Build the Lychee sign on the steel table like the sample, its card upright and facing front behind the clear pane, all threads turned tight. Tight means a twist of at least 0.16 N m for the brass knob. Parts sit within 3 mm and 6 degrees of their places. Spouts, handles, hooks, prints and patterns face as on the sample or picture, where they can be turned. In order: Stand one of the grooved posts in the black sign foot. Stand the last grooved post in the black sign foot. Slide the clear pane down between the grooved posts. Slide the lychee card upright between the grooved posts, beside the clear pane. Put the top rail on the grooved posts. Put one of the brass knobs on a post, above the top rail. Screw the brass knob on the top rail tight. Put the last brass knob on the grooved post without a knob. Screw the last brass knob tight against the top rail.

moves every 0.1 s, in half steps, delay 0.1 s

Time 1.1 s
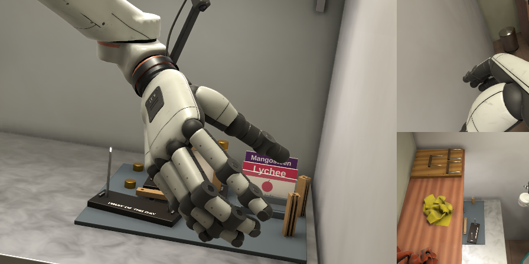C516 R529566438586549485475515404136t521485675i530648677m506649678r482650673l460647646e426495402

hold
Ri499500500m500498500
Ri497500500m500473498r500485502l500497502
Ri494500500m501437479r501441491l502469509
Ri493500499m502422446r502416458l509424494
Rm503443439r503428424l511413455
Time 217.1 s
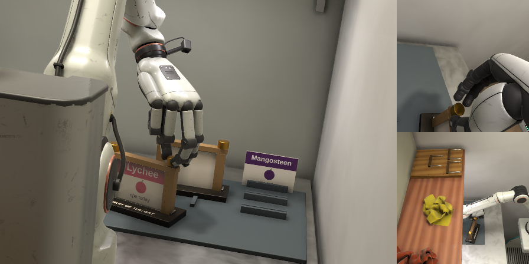C516 R500603568502600497566496425028t522542676i534591678m509591677r486556593l470556584e470503497

R498496497501398497500
R498496497502398499500
R500498496502398499500
R501498495502400499500
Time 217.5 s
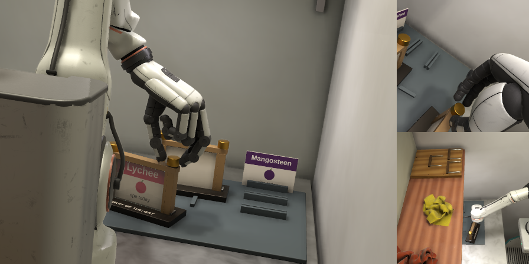C516 R500603568504600499600496492028t522542676i534591678m509591677r486557594l470556584e466492478

R500496496502406499500
R500496496503410501500
R501496497503422501500
R501496497503444501500
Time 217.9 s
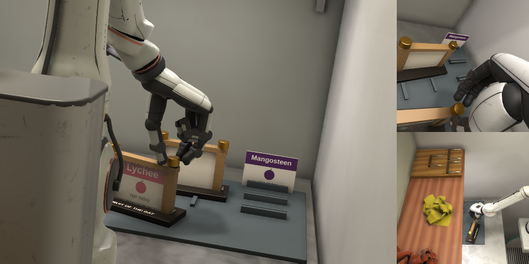C516 R500603567503600501581497559028t522542676i534591678m509591677r486557594l470556584e467487457

R501498497503460501500
R501498497503466501500
R501498497503466501500
R502498499503466501500
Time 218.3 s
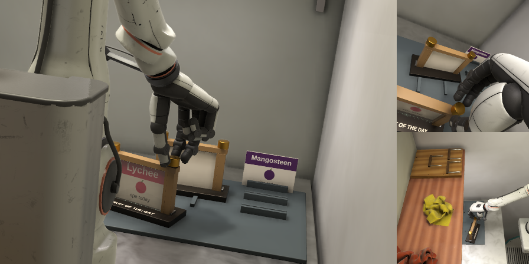C516 R500603567503600502558497581028t522542676i534591678m509591677r486557594l470556584e467486449

R502498499501470502500
R502496499501476502500
R502496499503480501500
R502498499500480500500
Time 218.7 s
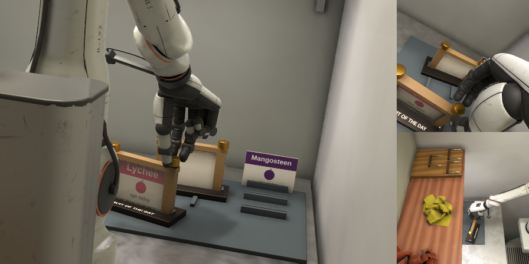C516 R500603567501600503539496592028t522542676i534591678m509591677r486557594l470556584e467486447

R502500499500478500500
R502500499501478502500
R501500497501480502500
R502498499500480500500
